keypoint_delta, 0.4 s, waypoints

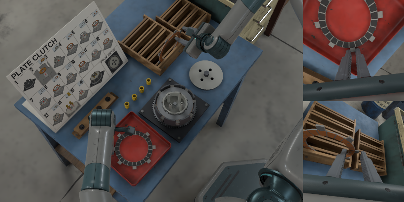R 126 1247 911, -39 65 66, 58 -39 72, 39. L -148 1343 467, 0 100 0, 5 0 -100, 13. Camera 2140, 0 90 44, 100 0 0

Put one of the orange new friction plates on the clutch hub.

R500490501522485527477515471 L500492500500501488499501510
